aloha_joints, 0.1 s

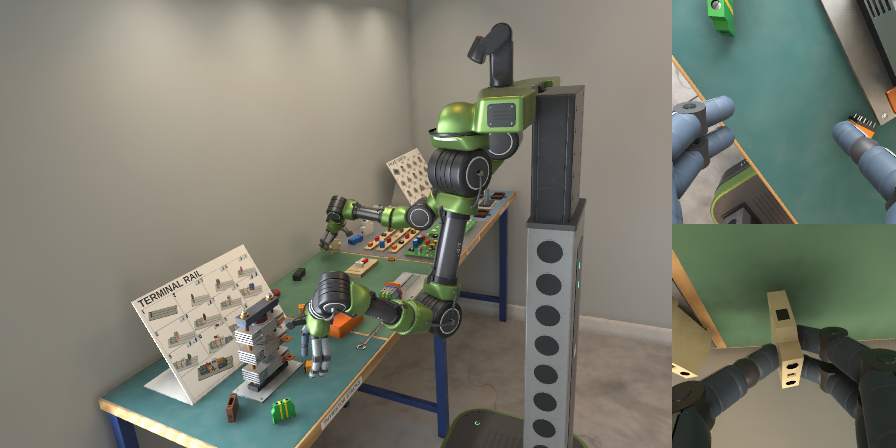R joints -5 40 58 -43 -75 -74, 810 -232 55, 50 3 -87, -5 100 0, 5, tips 0 -10 142, 12 12 145, -12 13 145. L joints 64 9 117 52 -112 102, 358 565 93, 20 12 -97, 80 -60 9, 68, tips 0 43 146, 12 -42 147, -12 -42 147. Torso joints 577. Base. Camera -293 1404 779, 51 -80 -31, -86 -51 -10
[1.118, 0.164, 2.034, 0.901, -1.957, 1.773, 0.54, 0.000, 0.043, 0.146, 0.012, -0.042, 0.147, -0.012, -0.042, 0.147, -0.086, 0.702, 1.015, -0.745, -1.309, -1.291, 0.04, 0.000, -0.010, 0.142, 0.012, 0.012, 0.145, -0.012, 0.013, 0.145, 0.577, 0.000, 0.000, 0.000]

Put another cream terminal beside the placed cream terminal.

[1.118, 0.163, 2.034, 0.901, -1.956, 1.773, 0.55, 0.000, 0.043, 0.146, 0.012, -0.042, 0.147, -0.012, -0.043, 0.147, -0.085, 0.703, 1.025, -0.743, -1.317, -1.300, 0.00, 0.000, 0.018, 0.124, 0.012, -0.014, 0.131, -0.012, -0.014, 0.132, 0.577, 0.000, 0.000, 0.000]
